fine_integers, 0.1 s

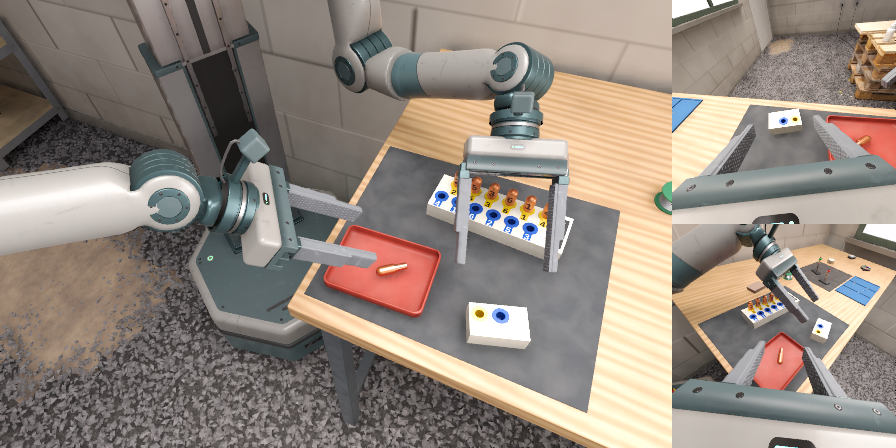R 520 7 948, 25 75 -61, 95 -32 0, 70. L 644 169 910, 63 -52 -57, -63 -77 0, 108. Camera 826 -166 1451, -54 25 -80, 51 86 -7
52000,684,94783,-19785,-14256,-9730,6953,64386,16856,90976,23932,-8513,12437,10770

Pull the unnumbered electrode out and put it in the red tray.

51918,591,95149,-19727,-14274,-9681,6953,64403,16869,90978,23937,-8513,12434,10770
